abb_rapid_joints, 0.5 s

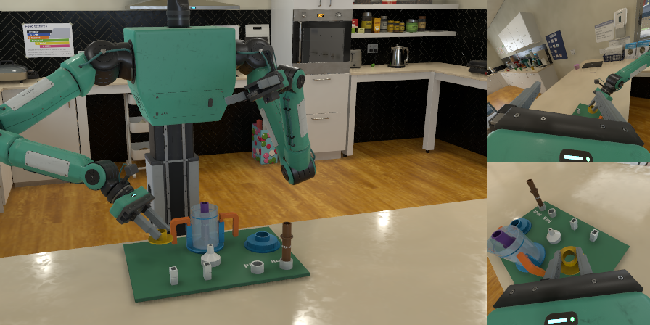R joints 35 60 -63 115 -131 28 12, 562 -198 980, 56 57 -60, 71 -70 -1, 30. L joints 21 15 -10 139 -122 68 -34, 488 58 1298, 52 -85 -7, -78 -45 -43, 110. Torso joints 787. Base. Camera 1792 -449 1515, -90 34 -28, 36 93 0
T_ROB_R: MoveAbsJ [35.2,60.2,-62.8,115.0,-131.5,28.0,11.8], vmax, fine, tool0;
T_ROB_R: g_MoveTo 29.6;
T_ROB_L: MoveAbsJ [21.3,14.6,-10.3,139.1,-121.7,67.9,-34.1], vmax, fine, tool0;
T_ROB_L: g_MoveTo 110.0;
Set_torso [786.9];
Set_base [0.0,0.0,0.0];

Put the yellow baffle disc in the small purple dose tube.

T_ROB_R: MoveAbsJ [44.6,53.9,-65.1,124.5,-125.4,40.2,9.1], vmax, fine, tool0;
T_ROB_R: g_MoveTo 19.6;
T_ROB_L: MoveAbsJ [21.4,14.6,-10.3,139.1,-121.7,67.9,-34.0], vmax, fine, tool0;
